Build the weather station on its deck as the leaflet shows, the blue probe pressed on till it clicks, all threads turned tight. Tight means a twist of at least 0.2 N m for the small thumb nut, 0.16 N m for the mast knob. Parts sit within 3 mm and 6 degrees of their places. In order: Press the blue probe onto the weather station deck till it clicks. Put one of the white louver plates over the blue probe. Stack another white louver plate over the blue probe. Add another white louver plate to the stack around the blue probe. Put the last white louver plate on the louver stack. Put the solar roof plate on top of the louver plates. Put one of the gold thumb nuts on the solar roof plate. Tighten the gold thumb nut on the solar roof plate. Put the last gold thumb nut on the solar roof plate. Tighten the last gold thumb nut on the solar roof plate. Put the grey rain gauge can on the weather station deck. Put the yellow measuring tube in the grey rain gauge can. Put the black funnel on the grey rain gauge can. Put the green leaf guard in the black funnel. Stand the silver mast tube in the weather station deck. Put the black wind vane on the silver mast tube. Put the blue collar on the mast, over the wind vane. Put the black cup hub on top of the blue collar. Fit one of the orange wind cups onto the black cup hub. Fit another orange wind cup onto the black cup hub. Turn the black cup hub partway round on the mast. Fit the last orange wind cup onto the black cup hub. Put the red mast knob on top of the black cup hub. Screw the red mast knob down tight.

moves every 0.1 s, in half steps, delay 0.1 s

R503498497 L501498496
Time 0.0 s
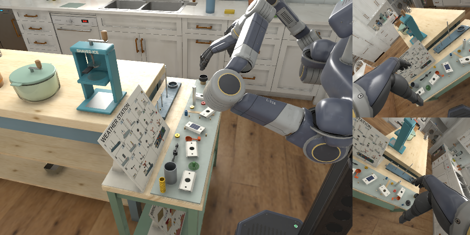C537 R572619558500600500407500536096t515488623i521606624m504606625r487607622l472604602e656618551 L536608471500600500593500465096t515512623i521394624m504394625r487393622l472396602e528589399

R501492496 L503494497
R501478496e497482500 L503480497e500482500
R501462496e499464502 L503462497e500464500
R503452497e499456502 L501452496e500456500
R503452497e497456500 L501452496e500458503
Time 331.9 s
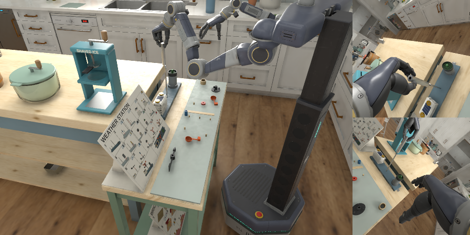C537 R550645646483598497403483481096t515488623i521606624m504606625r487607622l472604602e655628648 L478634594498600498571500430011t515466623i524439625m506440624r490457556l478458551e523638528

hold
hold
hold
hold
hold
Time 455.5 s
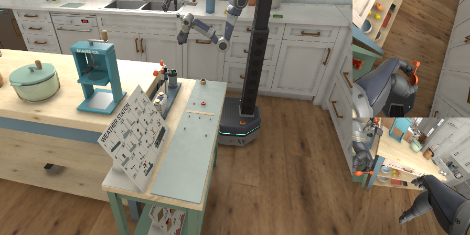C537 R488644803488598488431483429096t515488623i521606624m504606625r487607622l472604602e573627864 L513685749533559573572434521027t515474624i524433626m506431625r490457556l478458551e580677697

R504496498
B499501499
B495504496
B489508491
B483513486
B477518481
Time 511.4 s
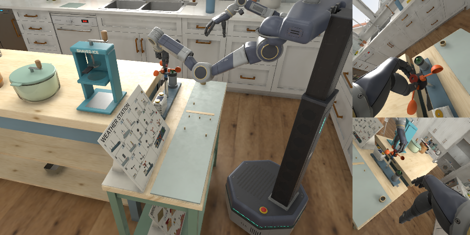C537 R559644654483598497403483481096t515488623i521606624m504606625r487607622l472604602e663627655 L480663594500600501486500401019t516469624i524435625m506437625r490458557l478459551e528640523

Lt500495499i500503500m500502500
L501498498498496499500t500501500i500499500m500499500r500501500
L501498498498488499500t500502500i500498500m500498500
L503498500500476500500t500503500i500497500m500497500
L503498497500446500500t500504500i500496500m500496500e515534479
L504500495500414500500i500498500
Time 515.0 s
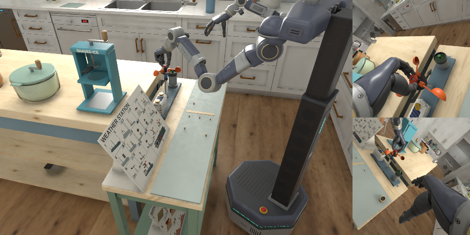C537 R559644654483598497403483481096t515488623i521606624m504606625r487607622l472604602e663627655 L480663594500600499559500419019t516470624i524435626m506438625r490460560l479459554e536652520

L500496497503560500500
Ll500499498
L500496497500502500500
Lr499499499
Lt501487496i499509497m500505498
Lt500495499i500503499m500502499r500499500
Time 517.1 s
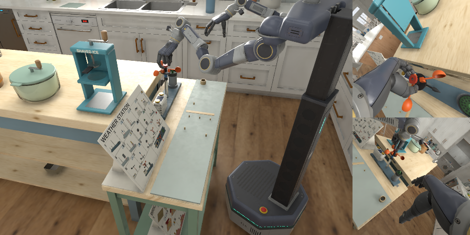C537 R559644654483598497403483481096t515488623i521606624m504606625r487607622l472604602e663627655 L481663594499600500579501561032t515477624i523430626m506430625r490460566l479461559e539641545

hold
hold
hold
L501500498
Lt500492500i500506500m500508500
Lt500490500m500510500
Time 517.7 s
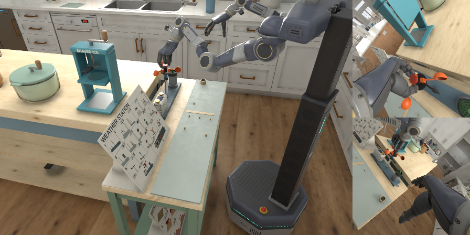C537 R559644654483598497403483481096t515488623i521606624m504606625r487607622l472604602e663627655 L481663594499600500577501564032t515477624i523430626m506430625r490460566l479461559e539639547

L501500498500506500500t500496500i500506500m500504500
L500498497500514500500i500502500
L500500497500536500500t500492497i500505498m500504498r500500499l500500499
L500500497500570500500t501484495i499508497m500507497r500500497l500500497
L501498496500592500500t501479493i499509497m500509496l501500497
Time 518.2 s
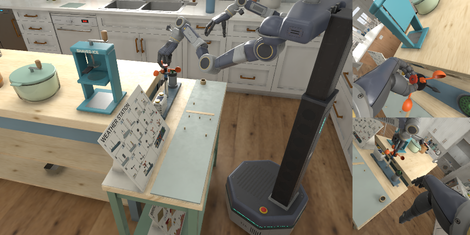C537 R559644654483598497403483481096t515488623i521606624m504606625r487607622l472604602e663627655 L481663594500600500585501553022t515472624i524435626m506436625r490460566l479461559e538642544

L500498494500600500500m500508497r500500497
L498498496500602500500t501481494r500500497l501499498e493530428
L498498496501602498500l500500498
L500498497501602498500r500500497l500500498
L498498499502602501500i498509497l500500498
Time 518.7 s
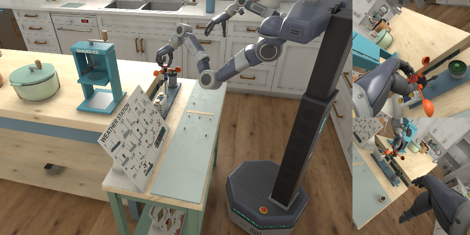C537 R559644654483598497403483481096t515488623i521606624m504606625r487607622l472604602e663627655 L481663594500600499593500464019t516471624i524436625m506437624r490460561l479460555e537652525

L498498499503600500500r500499497l500499498
L498498499501600498500
L498496499501578498500
L498496499503538500500r499499498l500499498
hold
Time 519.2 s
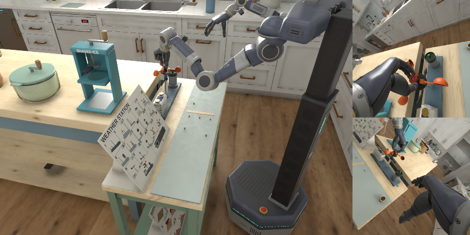C537 R559644654483598497403483481096t515488623i521606624m504606625r487607622l472604602e663627655 L480663594500600500531500405019t517471624i524435625m506437624r491459558l479460553e533648519

L501496498500502500500
hold
Lt498485495i499508498m500505498r500498499l500499500
L501496498500498500500t499492498i500504499m500503499r500499500
Lt500499500i499500500m500501500r500501500l500501500
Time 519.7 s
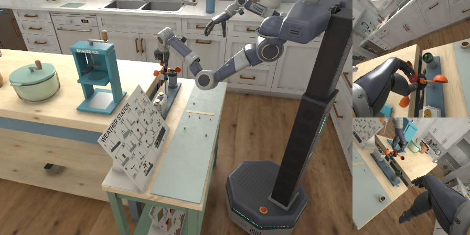C537 R559644654483599497403483481096t515488623i521606624m504606625r487607622l472604602e663627655 L480663594500600500526500404019t517471624i524435625m506437625r490457556l478458551e532648519

L501498498500492500500t500501500i500499500m500499500l500501500
L501498498500484500500t500502500i500497500m500497500
L503500497500462500500t500503500i500496500m500496500
L504500498498430499500t500503500e516520500
L504500498498408499500m500497500r500500501l501500501
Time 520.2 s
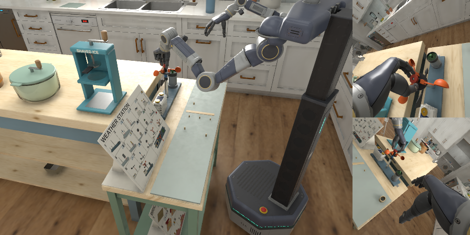C537 R559644654483599497403483481096t515488623i521606624m504606625r487607622l472604602e663627655 L480663594500600500548500412027t517474624i524431625m506433625r490459556l478459551e534650519

L506498500500400500500t499502500m500497500r500501504l501501504
L506498500500398500500r500501507l501501503
L504500501500398500500t499501500l501501505
L503500500499400502500t499501500m500499500
L503500500499400502500r500500502l500501504e498462570
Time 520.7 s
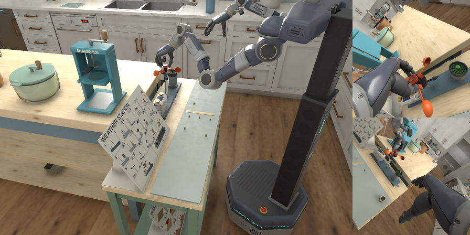C537 R559644654483599497403483481096t515488623i521606624m504606625r487607622l472604602e663627655 L481663594500600500599500486031t516477624i523430625m506430625r490460563l479460556e538652527

L503498500500398500500r500500502
L501498498498398499500r500500502l500500502
L504498498498422499500r500500502
L504498498499464502500
hold
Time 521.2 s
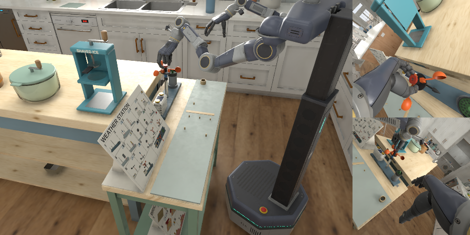C537 R559644654483598497403483481096t515488623i521606624m504606625r487607622l472604602e663627655 L481663594500600499578500563032t516477624i523430625m506429625r490460566l478461559e539640546

L501498496500500500500
hold
hold
Lt499492500i500505500m500508500
L501500498500502500500t499490500m500510500
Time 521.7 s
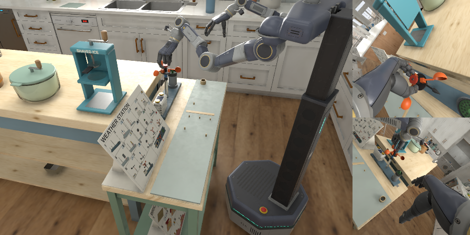C537 R559644654483598497403483481096t515488623i521606624m504606625r487607622l472604602e663627655 L481663594500600499577501564032t515477624i523430625m506430625r490460566l478461559e539639547

L501500498500510500500t500496500i500505500m500505500
L501498496502522501500i500501500
L501500496501554498500t501493498i500504499m500504498r500500499l501500499
L500500497501584498500t501484496i499507498m499507497r500500497l501500497e492546433
L501500496500600500500t500485496i499506498
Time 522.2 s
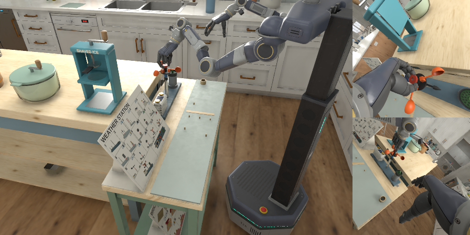C537 R559644654483598497403483481096t515488623i521606624m504606625r487607622l472604602e663627655 L481663594500600500592500538021t516471624i524435625m506436625r490460565l479461559e538644542

L500498494500604500500r500500497l501500497
L498498496500602500500t499484495i499507498m500508497r500500497l500500498
L498498496502602501500t499483494i499508498m500509497l500500498e493512441
L498498496503604500500t499482494r500500497l500500498
L497498497501604498500t498482494l500499498
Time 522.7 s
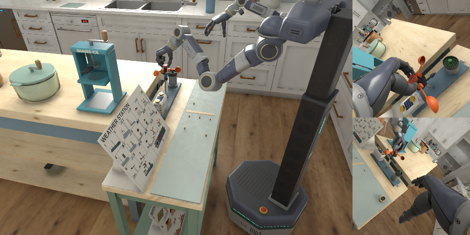C537 R559644654483598497403483481096t515488623i521606624m504606625r487607622l472604602e663627655 L481664594500600499584500445019t517470624i524435625m506436625r490460561l479460555e537653523

L497498497501602498500i499509497m500510496r500499497l500499498
L497498497503594500500
L496498499503560500500r500499498l500499498
hold
L498496499
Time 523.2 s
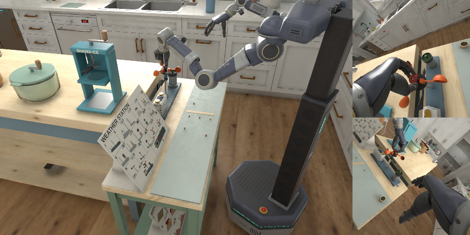C537 R559644654483598497403483481096t515488623i521606624m504606625r487607622l472604602e663627655 L480664594500600500524500403019t516470624i524436625m506436625r490459557l478459552e532647519

Lt498481494i499507498m500509497r499499499l500499499
Lt498486496i499505499m500507498
Lt499495499i500502500m500502499r500499500l501500500
L498498499500496500500t500501500i500499500m500499500r501501501l500501501
L498498499500488500500t500502500i500498500m500498500
L500498497498474499500t500503500i500497500m500497500
L501500496498444499500t500503500i500496500m500496500
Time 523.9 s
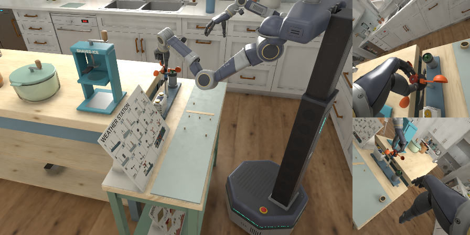C537 R559644654483598497403483481096t515488623i521606624m504606625r487607622l472604602e663627655 L480663594500600500527501404023t517473625i524434625m506435625r491459557l478459552e532648519

L504500498500414500500
L506498500500400500500t500502500m500497500
L506498500500398500500t499502500r500501502l501501503
L503500500500398500500r499499505e505492544
L503498500499398502500t499501500r499500505
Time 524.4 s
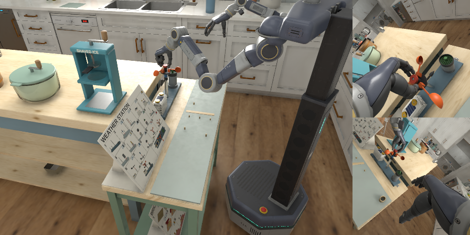C537 R559644654483599497403483481096t515488623i521606624m504606625r487607622l472604602e663627655 L480663594500600500586500449031t517476624i524430625m506430625r491460558l478459552e537653522

L503498500497398500500i499499500r500501504l501502503
L504500501498398499500t499500500r500501503l501502503
L503498500500396500500
L503498500499404502500r500500502l500500502
L506498500497440500500
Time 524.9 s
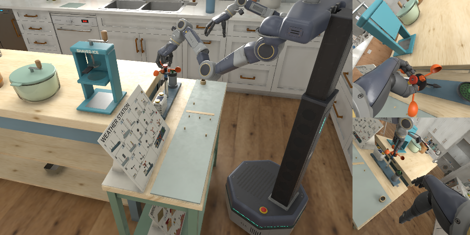C537 R559644654483599497403483481096t515488623i521606624m504606625r487607622l472604602e663627655 L480663594500600500591500542032t515477624i523430625m506430625r490461564l479462557e538645541

Lr500499501
Lr500499501l500499501
hold
Lt500495500i500504500m500505500
Li500510500
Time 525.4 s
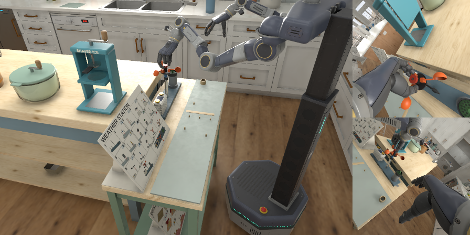C537 R559644654483598497403483481096t515488623i521606624m504606625r487607622l472604602e664627655 L481663594500600499577501564032t515477624i523430625m506430625r490460566l479461559e539639547

L501500498502502501500t500495500i500505500m500505500
L501498498502510501500t500495500i500502500m500505500
L501498498500522500500t500500499i500502500m500502500
L500500497500554500500t500493498i500507498m500503498r500500499e491530455
L500500497501586498500t501487496i499510497m500505497r500500497l500500497
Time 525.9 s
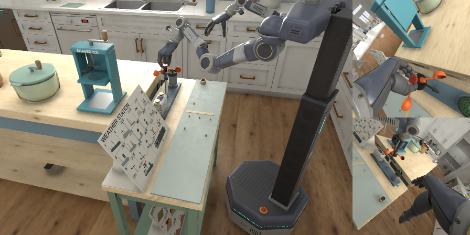C537 R559644654483598497403483481096t515488623i521606624m504606625r487607622l472604602e663627655 L481663594499600499582501557022t515472625i524434626m506436626r490460566l479461559e539641545

L501498496501600498500t501486496l501500497
L501498496500602500500r500500497
L500498497500602500500r500500497l501499498e495524432
L500498497500602500500t501485496i499510497m500505498l500500498
L500498497500602500500t502483495i498511497m500506498r500500497l500500498
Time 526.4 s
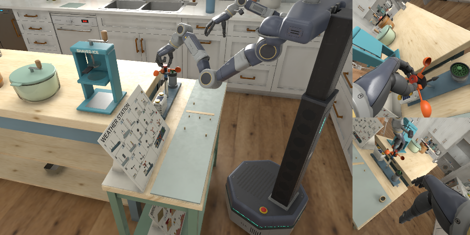C537 R559644654483598497403483481096t515488623i521606624m504606625r487607622l472604602e663627655 L481664594500600500596500472019t515471624i524436625m506437625r490460562l479461556e537652526

L500498497500604500500t502481494m500507497r500500497l500500498
L500498497501604498500i498512496l500499498
L498498499503596500500r499499497l500499498
L498496499503560500500l500499498
hold
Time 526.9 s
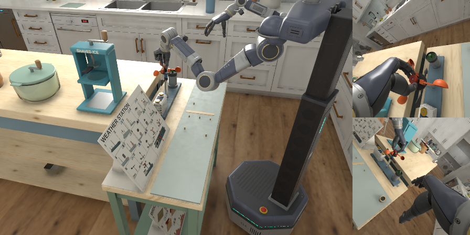C537 R559644654483598497403483481096t515488623i521606624m504606625r487607622l472604602e663627655 L480664594500600500533500406019t515470624i524436625m507437624r490460558l479460553e533648519

hold
Lm499506498r500498499l500499499
Lt501488497i499508498m499504499r500499499
Lt500496499i499503499m500501499r500501500l500500501
L501498498500496500500t500501500i500499500m501499500r500501501l500501501
L503498497500488500500t500502500i500498500m501498500
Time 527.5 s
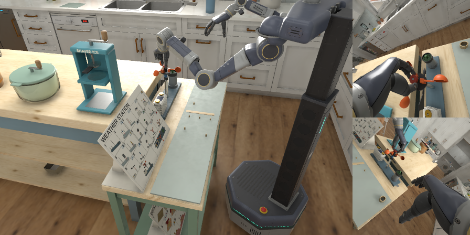C537 R559644654483598497403483481096t515488623i521606624m504606625r487607622l472604602e663627655 L480664594500600500525500403020t516471624i524435626m506437624r490459556l478459551e532647519

L503498497500476500500t500503500i500497500m500496500
L503500497498446499500t500504500i500496500m500496500
L504500498498416499500m500495500r500501503l500500502e517524504
L506498500500402500500r500501506l501501503
L506498500500398500500i499499500m500498501
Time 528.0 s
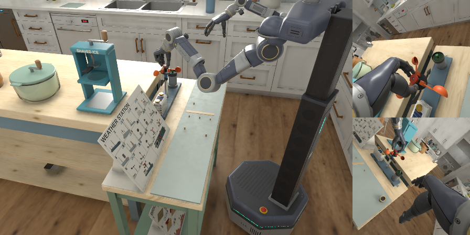C537 R559644654483599497403483481096t515488623i521606624m504606625r487607622l472604602e663627655 L480664593500600500568500426030t516476624i524430626m507431625r490460559l478459553e535651519

L504500501499398502500r500501503l501502503
L504500501499398502500t499501500m500499500r500500502l501502503
L504500501500396500500r500500502e499466568
L503500500498396499500r500500502l500500502
L503498500497398500500r500500502
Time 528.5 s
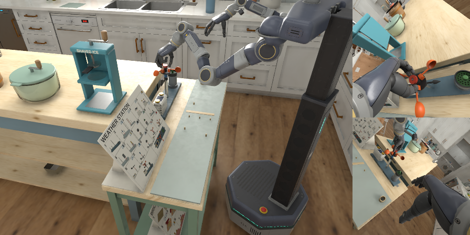C537 R559644654483599497403483481096t515488623i521606624m504606625r487607622l472604602e663627655 L481664594500600501599500514032t515477624i523430626m507430625r490460564l479462557e538650532

L506498500499406502500r500499501
L504498498500442500500l500499501
L503498497500480500500
L501500496500496500500
hold
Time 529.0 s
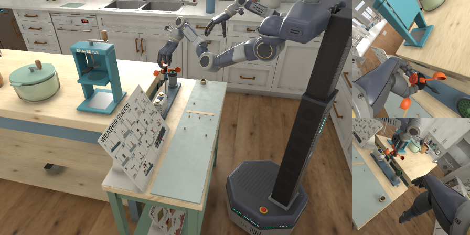C537 R559644654483598497403483481096t515488623i521606624m504606625r487607622l472604602e663627655 L481663594499600500577501564032t515477624i523430626m507429625r490460566l478461559e539639547

hold
L501498498500502500500t500496500i500505499m500503500
Lt500490500i500506499m500510500
L501498498500502500500t500493500i500505500
L500500497500504500500i500503500m499504500
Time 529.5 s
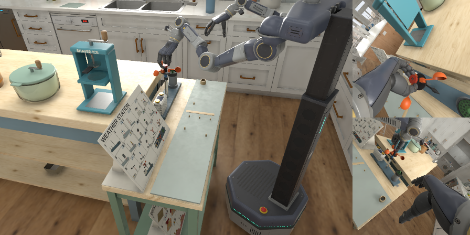C537 R559644654483598497403483481096t515488623i521606624m504606625r487607622l472604602e663627655 L481663594500600499577501564023t515472624i524434625m507435625r490460566l478461559e539639547

L503500497500512500500t501495499i500501500m499502499
L503500497500522500500t502483495i499506498m499507497r500500498l501500498
L501500496500540500500t503473489i498511496m500512494r500500497
L501498496500556500500t502472489i498513496m500513494r500500497l501500497
L498498496501564498500t500475491r500500497e493532447
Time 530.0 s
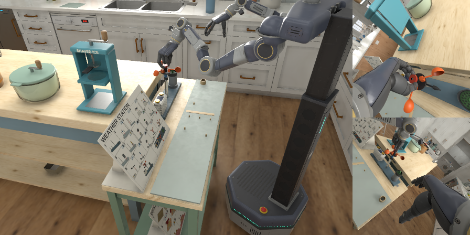C537 R559644654483598497403483481096t515488623i521606624m504606625r487607622l472604602e663627655 L481664594500600499590501544019t517470624i523435625m506436625r490460564l479461557e538643543

L498498496501562498500t499474490i499514496m499513495r500500497l500500498
L498498499502538501500t499472489i499515495r500500497l500500498
L499498502502514501500t499472489m500509496r500500497l500499498
Ll500499498
Lr500499497l500499498
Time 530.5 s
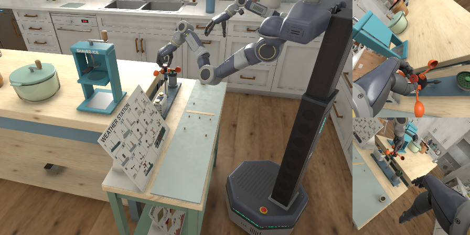C537 R559644654483598497403483481096t515488623i521606624m504606625r487607622l472604602e663627655 L481664593500600500600500509017t517470624i524435625m506440624r490460559l479460554e538649533

L502498501500502500500
L500498503500518500500
L499498502502534501500t498472488r499499499l500499499
L500498500502540501500
L500498503500538500500
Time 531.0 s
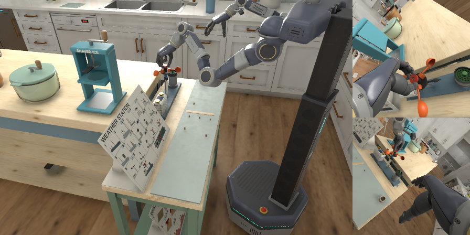C537 R559644654483598497403483481096t515488623i521606624m504606625r487607622l472604602e663627655 L481664593500600500600500493017t517469624i524435625m506440624r490458557l478459552e538651530

L500496503500526500500t497472489r500499499
hold
hold
Lm500506497
L502496504502504501500
L502498504502518501500
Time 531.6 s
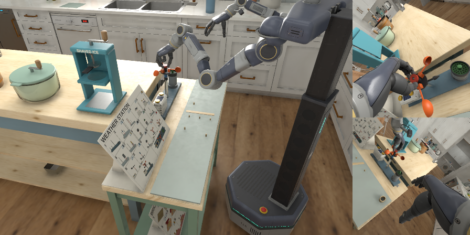C537 R559644654483599497403483481096t515488623i521606624m504606625r487607622l472604602e663627655 L481664593500600499598500479017t517469624i524435625m506440624r490458556l478458551e538652527

L502498504500534500500t496472488
L500496503501542498500e493498478
L502496504503540500500
L502496504502526501500
Lt495473489i498517495m500505498
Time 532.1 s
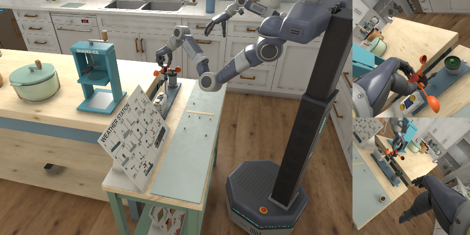C537 R559644654483599497403483481096t515488623i521606624m504606625r487607622l472604602e663627655 L480664593500600500589500454017t517469624i524434625m506441624r490458556l478458551e537653522

L503496505500504500500
Lt493473488
L503496505500506500500
L503496505500520500500
L503496505501536498500
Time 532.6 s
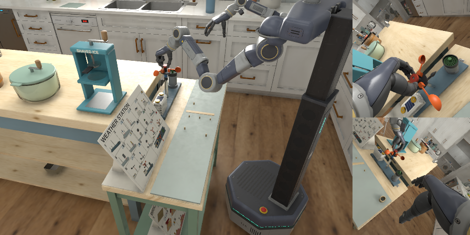C537 R559644654483599497403483481096t515488623i521606624m504606625r487607622l472604602e663627655 L480664593500600500586500449017t518469624i523434625m506441624r490458556l478458551e537653522

L502496507501544498500
L506498508501542498500t505479493i498520493m500504499
L513498506501526498500t511487496i498515495m499508497
Lt510490497
Lt509493498i499511496
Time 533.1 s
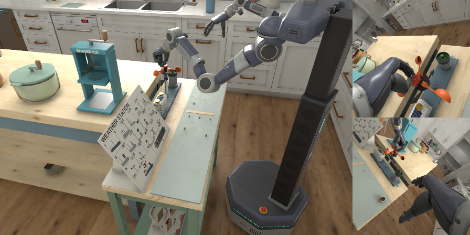C537 R558644654483599497403483481096t515488623i521606624m504606625r487607622l472604602e663627655 L478664593499600500567501426000t508451617i523439624m507442624r490458556l478458551e535652519

Lt508498500i500510497m499507497
Lt507501502i500508498m500506498r500499500
Lt507507503i500505499m500502499r500500502l500500501
L519500506500500497500t506518505i500497499m500494500r500501503l501503503
L519500506500490497500t506525506i501492500m500489501r500502507l501502507
L519500503500480497500t507528507i501492500m500490501r500501505
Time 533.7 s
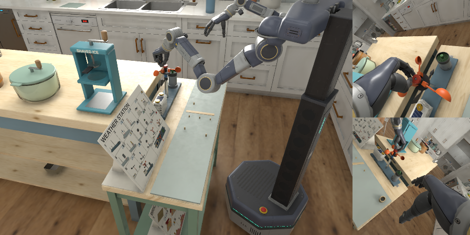C537 R558644654483599497403483481096t515488623i521606624m504606625r487607622l472604602e664627655 L478663593499600501567501426000t509451618i523437625m506440624r490458558l478459552e536652519

L517508502497464497500t510529507l500500504
L510512504497450497500t510524504r500500502
L503504503500444500500t503507501m500499500r500500502l500500502e502498523
L500500500500446500500t498496499r500500502
L500498497500466500500t497493499
